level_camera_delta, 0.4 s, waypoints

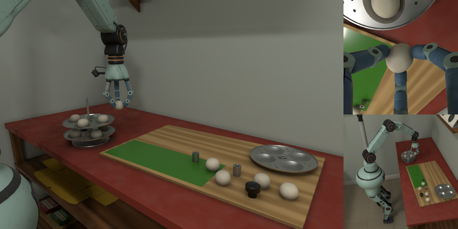R -208 208 955, 1 100 -1, 67 0 74, 32, tips 0 -25 146, 20 12 146, -20 12 146. Base. Camera 362, 0 26 97, 100 1 0

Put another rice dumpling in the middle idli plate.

R426495557501492501485t500505498i493497497m506497498
